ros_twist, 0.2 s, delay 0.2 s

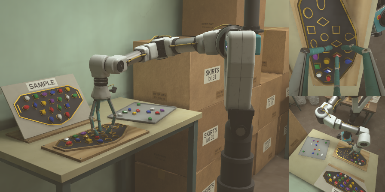R 563 -124 45, 1 1 -100, -50 87 0, 36, tips 0 -23 200, 20 11 200, -24 14 202. Base. Camera 156 1377 569, 14 -96 -23, -99 -15 0

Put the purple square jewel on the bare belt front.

twist: {linear: {x: -0.113, y: -0.250, z: 0.006}, angular: {x: 0.03, y: -0.01, z: -0.29}}
gripper: {position: 0.034}
thumb: {thumb_x: 0.000, thumb_y: 0.000, thumb_z: 0.000}
index: {index_x: 0.000, index_y: 0.000, index_z: 0.000}
middle: {middle_x: 0.025, middle_y: -0.012, middle_z: -0.010}
cmd_vel: {linear: {x: 0.002, y: 0.000}, angular: {z: 0.00}}
